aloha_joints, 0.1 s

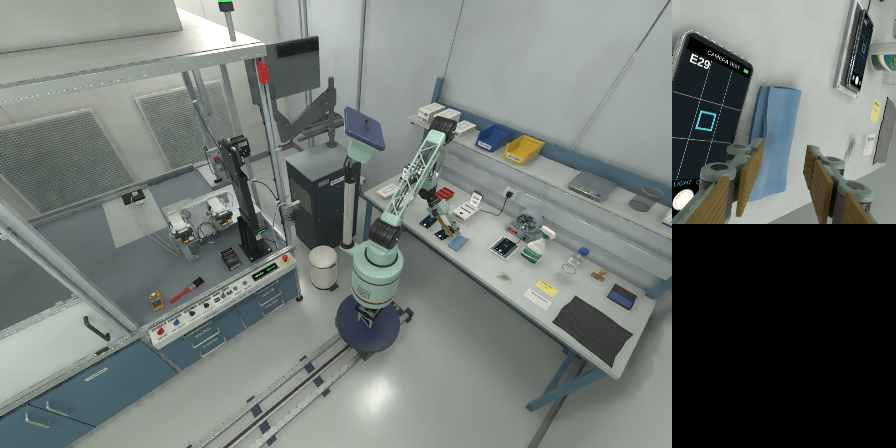R joints 1 48 130 -81 52 87, 563 -270 64, -12 -77 -62, -9 -62 78, 47. Torso joints 163. Base. Camera -970 -416 1450, 57 43 -70, 60 -80 0
[0.017, 0.834, 2.273, -1.410, 0.903, 1.524, 0.26, 0.163, 0.000, 0.000, 0.000]

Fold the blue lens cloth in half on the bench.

[0.046, 0.769, 2.278, -1.370, 0.826, 1.439, 0.33, 0.163, 0.000, 0.000, 0.000]
